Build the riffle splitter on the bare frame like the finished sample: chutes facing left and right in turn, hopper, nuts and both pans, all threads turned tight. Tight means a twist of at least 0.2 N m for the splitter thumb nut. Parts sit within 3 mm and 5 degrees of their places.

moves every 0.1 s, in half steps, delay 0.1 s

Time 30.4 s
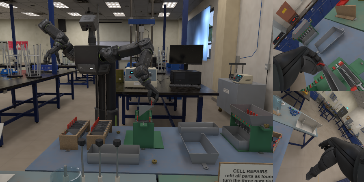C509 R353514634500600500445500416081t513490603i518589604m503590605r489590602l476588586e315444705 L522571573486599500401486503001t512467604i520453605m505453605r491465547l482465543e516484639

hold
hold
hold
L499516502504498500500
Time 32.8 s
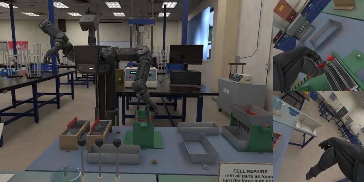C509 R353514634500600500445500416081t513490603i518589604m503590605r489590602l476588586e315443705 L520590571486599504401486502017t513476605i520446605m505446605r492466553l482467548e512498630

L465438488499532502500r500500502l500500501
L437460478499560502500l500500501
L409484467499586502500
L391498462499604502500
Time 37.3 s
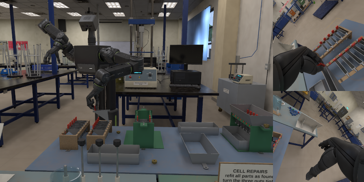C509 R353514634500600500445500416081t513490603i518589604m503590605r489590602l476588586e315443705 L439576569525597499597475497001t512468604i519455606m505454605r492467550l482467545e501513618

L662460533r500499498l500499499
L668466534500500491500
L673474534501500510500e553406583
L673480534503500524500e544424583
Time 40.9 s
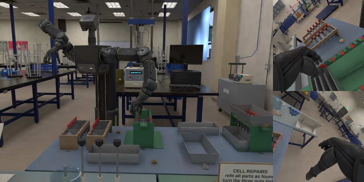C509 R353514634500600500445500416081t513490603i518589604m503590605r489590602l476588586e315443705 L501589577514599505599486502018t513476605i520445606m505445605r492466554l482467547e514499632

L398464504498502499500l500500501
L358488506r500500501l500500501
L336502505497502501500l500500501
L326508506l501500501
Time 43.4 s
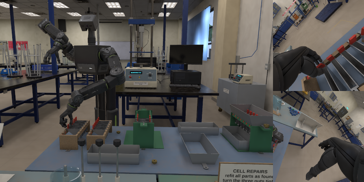C509 R353514634500600500445500416081t513490603i518589604m503590605r489590602l476588586e315443705 L391610579514599499599486496018t513476605i520445606m505445605r492466556l482467549e468534607

L501502503499500502500t500495500i500507499m500505500
L501500503t500495500i500507500m500506500
Lt500495500i500506500m500506500
Lt500495500m500506500
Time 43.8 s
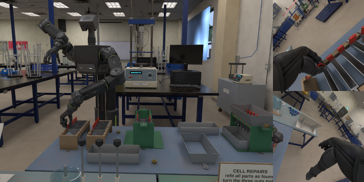C509 R353514634500600500445500416081t513490603i518589604m503590605r489590602l476588586e315443705 L391610578513599499599487497007t513471605i520453606m505450606r492466556l482467549e468534607

Lt500500499i500501499m500506500
L501496503t500492497i499506498m500503498r500500499
L501480503t501485495i498509497m499504497r500500498l500500498
L501454503t502480493i497511496m499506495r500500497
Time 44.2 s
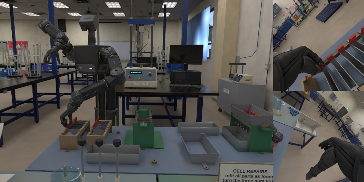C509 R353514634500600500445500416081t513490603i518589604m503590605r489590602l476588586e315443705 L391610578513599499599487497003t513471605i521455606m506455606r492466556l482467549e468534607

L499414502t502481493e519458485
L501376503500498500500t502482493r500500498l501500498
L511356501501492498500r500500498
L526356498501482498500r500500498l501500498
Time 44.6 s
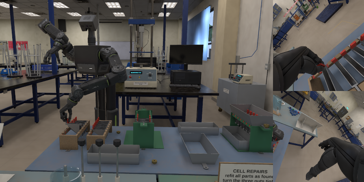C509 R353514634500600500445500416081t513490603i518589604m503590605r489590602l476588586e315443705 L391598578513599499599487497001t512469605i520456606m505454605r492467553l482467547e472528605

L561380488500456500500
L595410479502430501500r500500498l500500498
L629438472502408501500
L647454472502396501500
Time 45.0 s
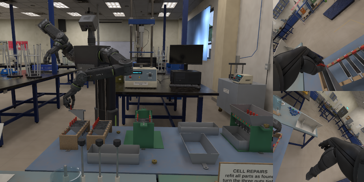C509 R352514634500600500445500416081t513490603i518589604m503590605r489590602l476588586e315443705 L399577576513599502597487518001t512469605i520456606m505454605r492467551l483467545e484518607

L656462477500390500500r500499498l500499499
L659466483501388498500
L661470489501386498500
L661472491501386498500
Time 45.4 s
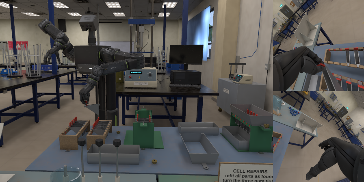C509 R353514634500600500445500416081t513490603i518589604m503590605r489590602l476588586e315443705 L425570572509599509568487572001t512469605i520456606m505454605r492466548l482466544e503508619

L663476497500386500500
L665478502500386500500
L667482510500386500500e542454570
L667484515501386498500t504482493r500499499l500499499
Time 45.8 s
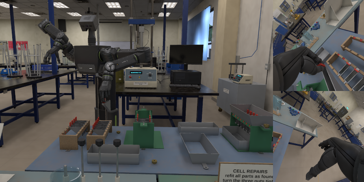C509 R353514634500600500445500416081t513490603i518589604m503590605r489590602l476588586e315444705 L453566571500599513509487599001t512469605i520456606m505454605r492466548l482466543e513497632

L668486522501388498500
L667488527501388498500
L667490531501388498500
L664494536503390499500r499499500e510466540
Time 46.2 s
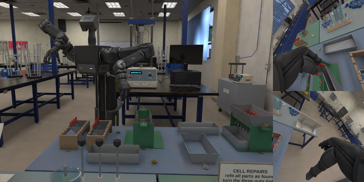C509 R353514634500600500445500416081t513490603i518589604m503590605r489590602l476588586e315444705 L481564574492599511446487583001t512469605i520456606m505454605r492465547l482465543e519490643

L664496541503392499500e500454525
L658500544503396499500e493448512
L636510539501410498500e491462500
L604524531501430498500
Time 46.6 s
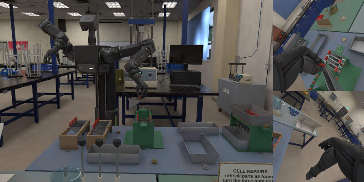C509 R353514634500600500445500416081t513490603i518589604m503590605r489590602l476588586e315443705 L509563580486599504407486535001t512469605i520456606m505454605r491464547l482465542e520482649

L564540521501458498500
L532546513501478498500
L510534507
hold
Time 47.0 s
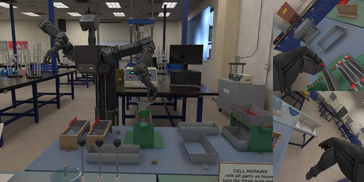C509 R353514634500600500445500416081t513490603i518589604m503590605r489590602l476588586e315443705 L522569583486599500401486504001t512469605i520456606m505454605r491464547l482465542e519481648

hold
hold
hold
hold
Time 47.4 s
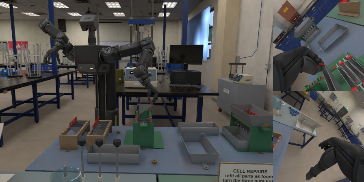C509 R353514634500600500445500416081t513490603i518589604m503590605r489590602l476588586e315443705 L523571584487599500401487503001t512469605i520456606m505454605r491464547l482465542e519482647

L502518501496492503500
L500540500494482503500
L496566495494478503500
L491582491495480502500
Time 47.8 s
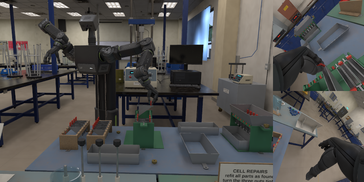C509 R353514634500600500445500416081t513490603i518589604m503590605r489590602l476588586e315443705 L523574583486599498401486499001t512469605i520456606m505454605r491464547l482465542e518483645

L487580491
L488568496498496499500t504482493m499506498
L491550500
L496538503500504500500t503486495i498508497m500505498
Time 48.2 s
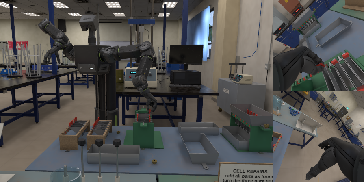C509 R353514634500600500445500416081t513490603i518589604m503590605r489590602l476588586e315443705 L521587581485599495402485491001t512469605i520456606m505454605r491464547l482465542e516491638

L498522504t501495499i499503499m500502499
L500512504500504500500t500501500i500499500m500500499
Lt500501500i500499500m500499499
L499500502t500501500i500498500m500498500
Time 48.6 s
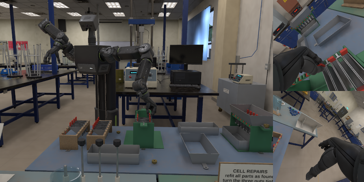C509 R353514634500600500445500416081t513490603i518589604m503590605r489590602l476588586e315443705 L521593581485599495401485493003t512470605i521455606m505454605r491464547l482465542e516494636

Lt500502500i500497500m500497500
Lt500505499i499493499m500494500r500500501l500501501
Lt501506499i499491499m500494500r500501504
Lt501503499r500501503l500501503
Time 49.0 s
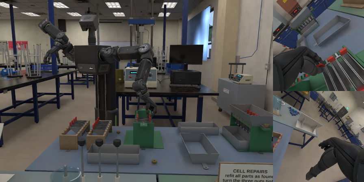C509 R353514634500600500445500416081t513490603i518589604m503590605r489590602l476588586e315443705 L521593581485599495401485493009t512473605i520452606m505450605r491464548l482465543e515494636

Lt500501500r500501505
L500486504i500499500m500499500r500501504l501501505
L500466504r500501504
L495446502500506500500r500500502l500500502
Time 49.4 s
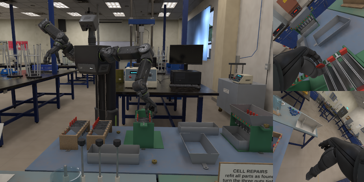C509 R353514634500600500445500416081t513490603i518589604m503590605r489590602l476588586e315443705 L521593581485599495401485493018t512476604i520445605m505446605r491466553l482467546e516494636

L486432497500514500500r500500501l500500502
L461440488500536500500
L434462476500564500500
L406486468501590498500
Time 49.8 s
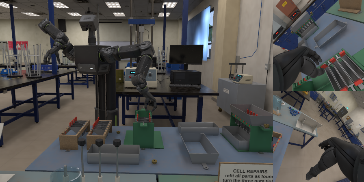C509 R353514634500600500445500416081t513490603i518589604m503590605r489590602l476588586e315443705 L518583581485599497401485501018t512476604i520445605m505445605r491466555l482467550e517489640

L388498463499606497500
L380504465498616499500
L377506470500618500500
L379508476500620500500
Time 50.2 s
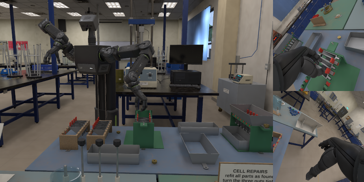C509 R353514634500600500445500416081t513490603i518589604m503590605r489590602l476588586e315443705 L501582574487599505418486555018t512476604i520445605m505445605r491466555l482467550e516489638

L380510483500620500500
L380512487498620499500
L381516493498618499500
L381518497498618499500
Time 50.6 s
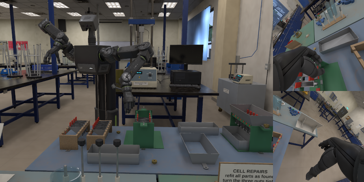C509 R353514634500600500445500416081t513490603i518589604m503590605r489590602l476588586e315443705 L481584571495599513473486595018t512476604i520445605m505445605r491466555l482467550e515491635

L384520504500620500500
L386522509500620500500
L388524514499620502500
L388526519499618502500
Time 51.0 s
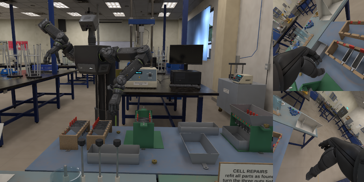C509 R353514634500600500445500416081t513490603i518589604m503590605r489590602l476588586e315443705 L462587570506599514541485590018t512476604i520445605m505445605r491466555l482467550e512498630

L389528524499618502500
L391530530497616501500
L395534534497614501500e445570454
L413546530497596501500
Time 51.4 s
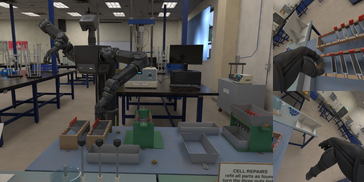C509 R353514634500600500445500416081t513490603i518589604m503590605r489590602l476588586e315443705 L443592573513599507589485543018t512476604i520445605m505445605r491466555l482467550e506509623

L439568524499570502500
L466580516500540500500
L485576510
L496554507
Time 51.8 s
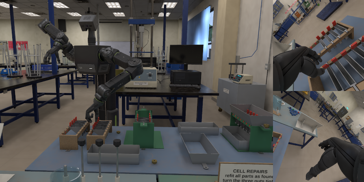C509 R353514634500600500445500416081t513490603i518589604m503590605r489590602l476588586e315443705 L431603577514599500599486499018t512476604i520445605m505445605r491466555l482467550e497520617

hold
L501508503
L501500503
hold
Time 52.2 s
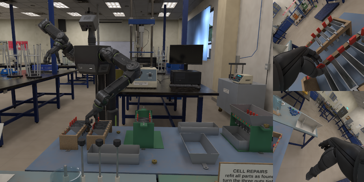C509 R353514634500600500445500416081t513490603i518589604m503590605r489590602l476588586e315443705 L431610577514599500599486497018t512476604i520445605m505445605r491466555l482467550e494524616

hold
L501500503499500502500t500495500i500504500m500505500
L500502500
Lt500495500i500504500m500505500
L499500502499500502500t500496500i500505500m500505500
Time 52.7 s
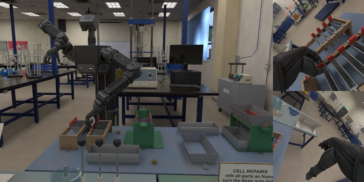C509 R353514634500600500445500416081t513490603i518589604m503590605r489590602l476588586e315443705 L431610577514599500599486497012t512473604i520448605m505449605r491466555l482467550e495525617

Lt500496500m500505500
Lt500496500i500505500m500505500
Lt501500500i500505500m500500499
L501496503i500505500
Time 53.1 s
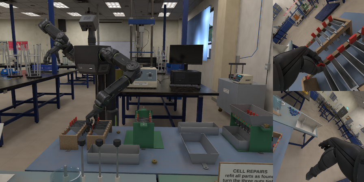C509 R353514634500600500445500416081t513490603i518589604m503590605r489590602l476588586e315443705 L431610577513599499599487497004t512470605i520453605m505453606r491466555l482467550e495525617

L501478503t500494498i500501499m500503499
L499452502t501486496i499503498m500506498r500500498l500500498
L498408504t501481493i498506497m499508497
L500370504i498508497m499508496r500500497l501500498
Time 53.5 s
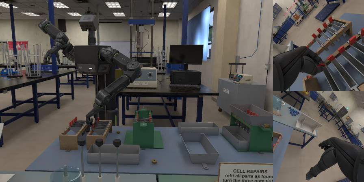C509 R353514634500600500445500416081t513490603i518589604m503590605r489590602l476588586e315443705 L431607577513599499599487497003t513470605i520454605m505454605r491466555l482467550e496523617

L509348505500502496500m499509496l501499498
L523350508499502488500r500500498
L556378514500500475500r500500498l500500498
L591410522499500461500
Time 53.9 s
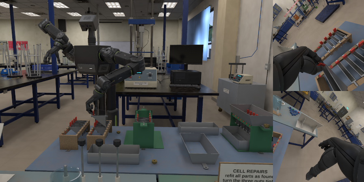C509 R353514634500600500445500416081t513490603i518589604m503590605r489590602l476588586e315443705 L432585577515599499599485496001t513468604i520454605m505455605r491466552l482466547e502512619

L626438527499498456500r500500498l500500498
L648450530499500461500
L662460533r500499498l500499498
L668466534503500490500e554418590
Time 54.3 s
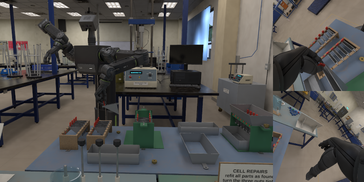C509 R353514634500600500445500416081t513490603i518589604m503590605r489590602l476588586e315443705 L451572581536593498593464497001t513468604i520454605m504455605r492466550l482466545e510501626

L673472534502500508500
L674480532503500524500
L661488530502500538500r500499499l500499499
L639498525501498541500
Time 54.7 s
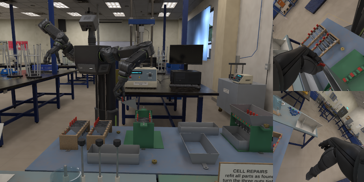C509 R353514634500600500445500416081t513490603i518589604m503590605r489590602l476588586e315443705 L480567586535594499594465496001t513468604i520454605m504455605r492466548l482466543e518487643

L595516517501500532500
L553530511499500518500
L520526506501500507500
L505514503
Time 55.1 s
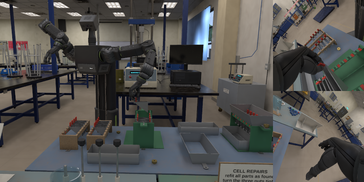C509 R353514634500600500445500416081t513490603i518589604m503590605r489590602l476588586e315443705 L499569589515599499599485496001t513468604i520454605m504455605r492465547l481465543e521487650

hold
hold
hold
hold
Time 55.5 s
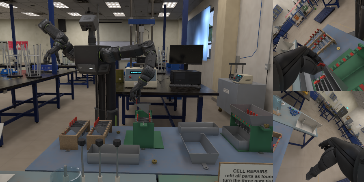C509 R353514634500600500445500416081t513490603i518589604m503590605r489590602l476588586e315443705 L499571589514599500599486497001t513468604i520454605m504455605r492465547l481465543e521487650

L501516503496508507500
L502536501492516514500
L507562495491520516500
L512576491494518511500
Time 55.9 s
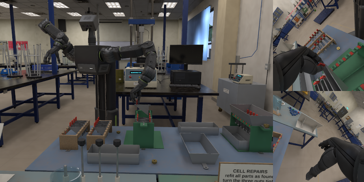C509 R353514634500600500445500416081t513490603i518589604m503590605r489590602l476588586e315443705 L499574589511599498599489493001t513468604i520454605m504455605r492465547l481465543e521489649

L512576491
L510566494
L505550498498498499500
L503536504t500488496i499506498m500507497r500499499
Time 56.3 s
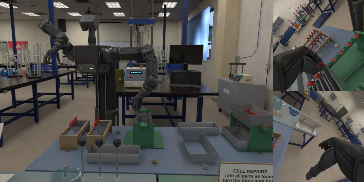C509 R353514634500600500445500416081t513490603i518589604m503590605r489590602l476588586e315443705 L501587587505600495599494486001t513468604i520454606m504455605r492465547l481465543e519496641

L500522504498496499500t500496499i500502499m500502499r500499500
L500512504500496500500t500501500i500499500m500499500r500501500
Lt500501500r500501500
Lt500501500i500498500m500498500
